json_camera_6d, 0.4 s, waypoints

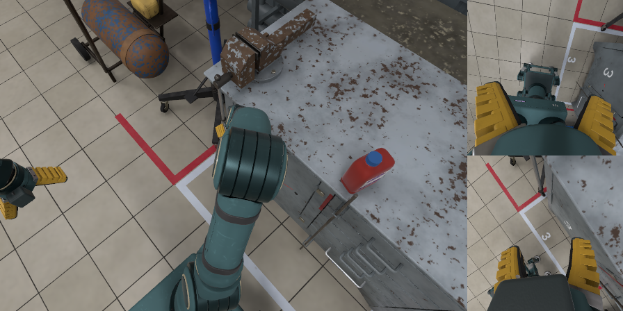R 5 -89 950, -9 0 100, 96 -27 8, 67. L -448 90 690, 5 43 90, 75 -62 25, 87. Camera 1772, -5 -43 -90
{"right": {"position": [0.005, -0.089, 0.950], "rotation": [-0.265, -0.964, -0.025, 0.960, -0.266, 0.082], "gripper": 0.067}, "left": {"position": [-0.448, 0.090, 0.690], "rotation": [-0.665, -0.662, 0.346, 0.745, -0.617, 0.254], "gripper": 0.087}}

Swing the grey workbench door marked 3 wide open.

{"right": {"position": [-0.012, -0.069, 1.090], "rotation": [0.125, -0.972, -0.198, 0.982, 0.150, -0.118], "gripper": 0.040}, "left": {"position": [-0.448, 0.090, 0.690], "rotation": [-0.665, -0.661, 0.347, 0.745, -0.617, 0.254], "gripper": 0.087}}
